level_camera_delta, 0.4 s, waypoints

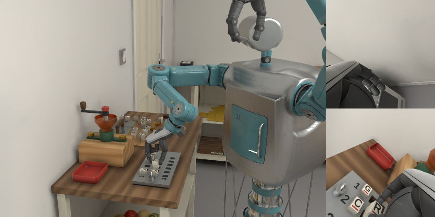R -24 557 1120, 0 100 0, -98 0 20, 10, tips 16 30 124, 16 63 125, 7 45 62. L 194 65 778, 0 100 0, 88 0 47, 45, tips 15 -17 124, 21 -77 125, 4 -77 125. Base. Camera 1471, 0 30 95, 100 -1 0

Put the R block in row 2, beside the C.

R500508500500501500490t501512497i501489496m500500500 L500500500500500500501t500500500i500500500m500500500 B500500500
